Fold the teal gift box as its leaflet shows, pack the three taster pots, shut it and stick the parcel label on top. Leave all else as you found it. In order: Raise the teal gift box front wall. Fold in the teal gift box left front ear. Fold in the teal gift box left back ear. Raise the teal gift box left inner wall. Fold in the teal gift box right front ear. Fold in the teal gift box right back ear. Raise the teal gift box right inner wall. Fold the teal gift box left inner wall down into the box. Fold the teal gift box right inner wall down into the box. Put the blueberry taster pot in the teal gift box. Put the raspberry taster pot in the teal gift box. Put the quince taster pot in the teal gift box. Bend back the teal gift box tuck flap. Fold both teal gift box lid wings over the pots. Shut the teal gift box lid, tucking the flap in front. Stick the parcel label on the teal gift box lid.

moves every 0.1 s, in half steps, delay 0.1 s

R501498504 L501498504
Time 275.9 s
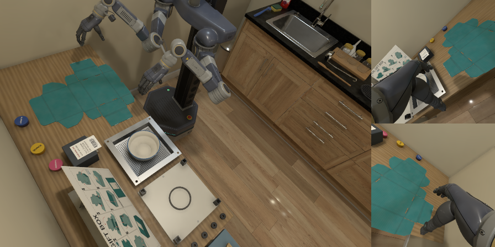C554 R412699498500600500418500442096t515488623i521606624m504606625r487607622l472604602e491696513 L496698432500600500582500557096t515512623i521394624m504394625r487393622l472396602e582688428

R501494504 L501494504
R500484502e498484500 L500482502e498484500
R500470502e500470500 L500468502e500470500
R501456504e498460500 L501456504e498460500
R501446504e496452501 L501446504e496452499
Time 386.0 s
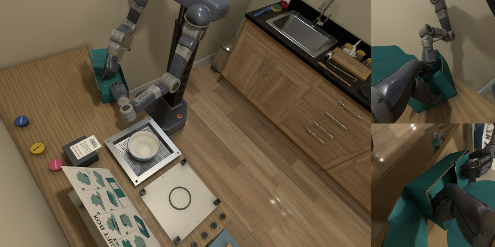C554 R426750491439579498543532416002t515533624i521549625m505550623r488548620l472590609e448725584 L454744453475580555533560427059t515490624i521417625m504417625r487418621l472420609e521716459

Lt499499500
Ll500501500
Lt499498500
L498494502496502499500t499492500i500503500m500503500r500501500
L496488501489506495500
L494492501485506494500t499492500i499504500m500503500l500501500
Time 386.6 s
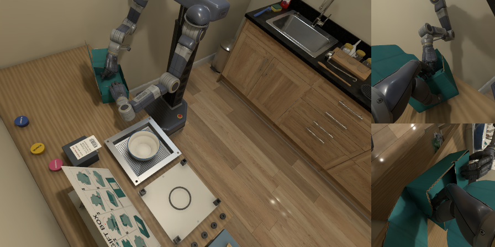C554 R426750491439579498543532416002t515533624i521549625m505550623r488548620l472590609e448725584 L453743452478582552532557424056t514489624i522418625m504418625r488419621l472421609e521715459

L496502503483502492500t499493500i499505500m500503500r500501500l500502500
L497508505481500493500m500504500l500502500
L497512505479500493500t499494500i500504500m500504500l500502500
L495516505474502489500t499494499i500504500m500504500r500501500l500502500
L493518505470502488500t499494499i500505500l500503500
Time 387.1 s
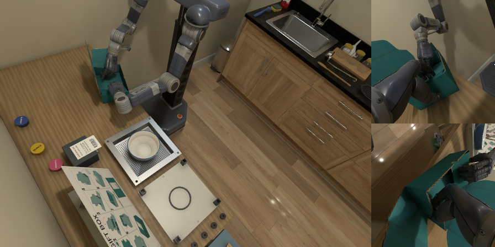C554 R426750491439579498543532416002t515533624i521549625m505550623r488548620l472590609e448725584 L452745452486592536535538414047t514484624i521422625m504422625r488420621l472424609e521716459

L492516503472502488500t499494499i500505500m500503500l500503500
L494514501475504491500
L494512499477504493500t499495500i500504500m500504500r500501500l500503500
L496510499479504491500t500494500i500505500
L498508498483504492500t500493499i500506499m500504500r500501500l500503500
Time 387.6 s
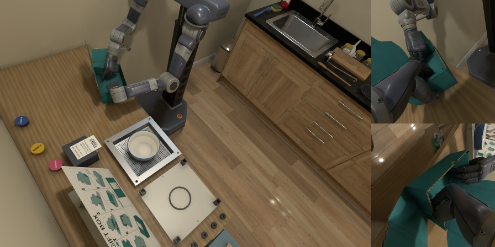C554 R426750491439579498543531416002t515533624i521549625m505550623r488548620l472590609e448725584 L451749451496599513534514407037t514479624i521427626m504427625r488421622l472428609e520716460

L502506498487504496500t500492499i500506499m500504500r500501500l500503500
L503506495t500491499i500507499m500505500l500503500
L503504495500502502500t500491499i500507499m500504499r500502500
L503502495505502503500t500491498i500507499m500505499l500503500
L503500495508502503500t500490498i499508499m500505499r500502500l500503500
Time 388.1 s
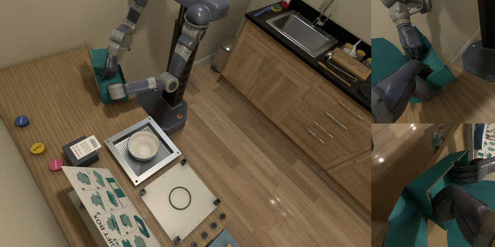C554 R426750491439579498543531416002t515533624i521549625m505550623r488548620l472590609e448725584 L451750449497600509532509406024t514472623i521433625m504433624r488423622l472432609e520715459

Rt499518494i499488495 L503500495510502503500t500490497i499508498r500502500l500503500
L503502494515504504500t500489497i499510497m500505499r500502500l501503500
L503500494517504506500t500488497i500510497m500505499r500502500
L503500494519504505500t501487497i500511497r500503500
L503502495515502506500t501486496m500506498l500501500
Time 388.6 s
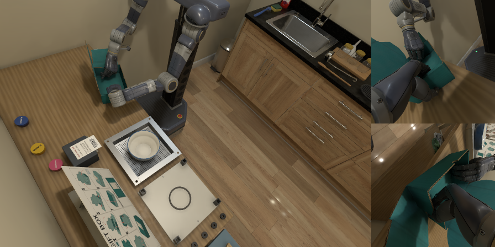C554 R426750491439579498543531416002t515533624i522549625m505550623r488548620l472590609e448725584 L452750448493597523528524407020t514469623i521434625m504434625r488426622l473436609e518713457

L502502498511502505500t500486496i500513497r500503499
Lt500485496i500514496m500507497r500503499
Lt500485495m500508497
L501500504490500497500t500484495i499514495
L501500508477502493500t500482494i499515495m501508497r500501500l500501500
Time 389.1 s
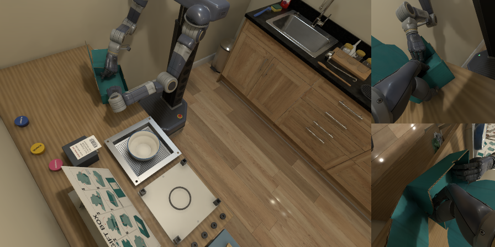C554 R426750491439579498543531416002t515533624i522549625m505550623r488548620l472590609e448725584 L452750447492597525528526407017t514468623i521435625m504436625r488430621l473437609e518712456

L501500510470504490500
L499500508468502490500t501479493i499515495r500502500l500501500
L499500506479502495500t501477492i499516495m500507498l500501500
Lt501474490m500507498r500502500l500502500
L500502502498500498500t501471489i499515495r500502500
